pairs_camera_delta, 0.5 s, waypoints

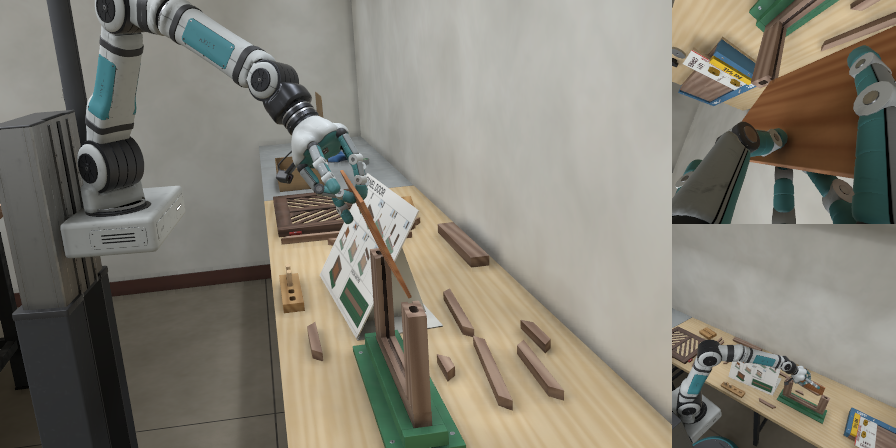R 32 -51 1158, 56 78 -28, 82 -57 4, 0, tips 0 -9 145, 89 -29 145, 6 7 147, -5 6 147, -89 -29 145. Base. Camera 644, -8 -96 -27

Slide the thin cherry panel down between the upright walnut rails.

position x=-2 y=+6 z=+2 rotation rx=-0.3 ry=+0.2 rz=-0.1 grip=+40 thumb thumb_x=+4 thumb_y=+32 thumb_z=-27 index index_x=+0 index_y=+0 index_z=+0 middle middle_x=-23 middle_y=-25 middle_z=-27 ring ring_x=+25 ring_y=-35 ring_z=-47 little little_x=+0 little_y=-1 little_z=+0 | base forward=+0 left=+0 turn_left=+0.0
